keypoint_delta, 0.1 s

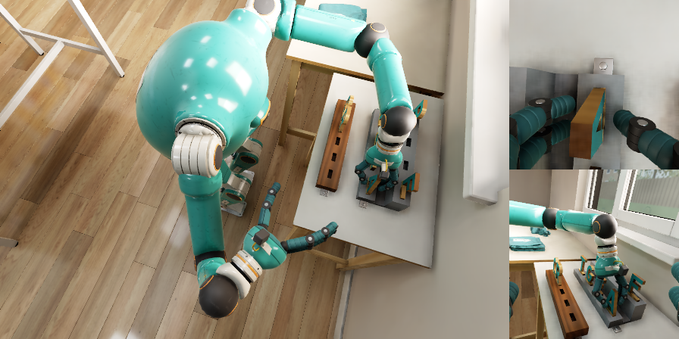R 98 569 145, 70 7 71, 71 -22 -67, 126, tips 0 -75 146, 12 74 147, -12 74 147. L 357 784 280, 7 94 -32, -94 17 30, 33, tips 0 25 145, 12 -24 147, -12 -25 146. Base. Camera 1647, 0 92 38, 100 0 0

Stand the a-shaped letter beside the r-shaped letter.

L500502500496501501504499499t500500500i500500500m500500500
